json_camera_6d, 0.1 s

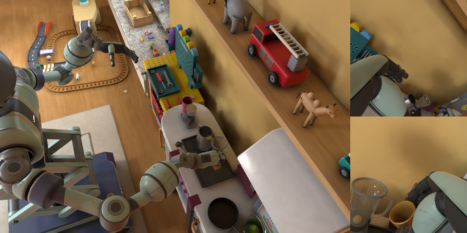R 177 197 1267, 34 35 87, 92 -31 -23, 35, tips 15 20 124, 24 71 126, 6 70 125, -10 42 56. L -228 -252 1291, 50 82 -29, -82 34 -46, 96, tips 15 12 123, 21 -106 124, 4 -106 125, -13 -107 122. Camera 1318, 0 -59 -80
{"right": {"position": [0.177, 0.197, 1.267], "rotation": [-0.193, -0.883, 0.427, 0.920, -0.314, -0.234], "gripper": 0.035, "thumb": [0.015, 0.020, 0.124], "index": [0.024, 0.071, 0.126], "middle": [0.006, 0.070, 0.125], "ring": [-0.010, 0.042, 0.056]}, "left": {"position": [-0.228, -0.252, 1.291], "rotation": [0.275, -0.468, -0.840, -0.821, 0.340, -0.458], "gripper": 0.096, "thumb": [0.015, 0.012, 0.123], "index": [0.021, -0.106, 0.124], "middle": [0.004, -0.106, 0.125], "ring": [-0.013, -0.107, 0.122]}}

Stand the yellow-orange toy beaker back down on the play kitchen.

{"right": {"position": [0.170, 0.210, 1.276], "rotation": [-0.125, -0.946, 0.299, 0.940, -0.209, -0.271], "gripper": 0.021, "thumb": [0.016, 0.030, 0.123], "index": [0.023, 0.065, 0.125], "middle": [0.006, 0.065, 0.124], "ring": [-0.010, 0.042, 0.056]}, "left": {"position": [-0.229, -0.252, 1.291], "rotation": [0.274, -0.468, -0.840, -0.821, 0.341, -0.458], "gripper": 0.096, "thumb": [0.015, 0.012, 0.123], "index": [0.021, -0.106, 0.124], "middle": [0.004, -0.106, 0.125], "ring": [-0.013, -0.107, 0.122]}}
